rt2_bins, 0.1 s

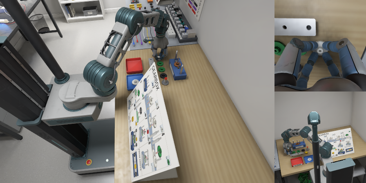R 561 345 873, 0 0 -100, 70 71 0, 23, tips 0 -21 158, 21 0 158, 0 21 158, -21 0 158. Base. Camera 372 -467 1553, 1 61 -80, 99 -9 -5

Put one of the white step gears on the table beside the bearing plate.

0 128 128 128 128 128 128 212 128 125 128 133 128 129 128 132 129 124 128 129 128 128 128
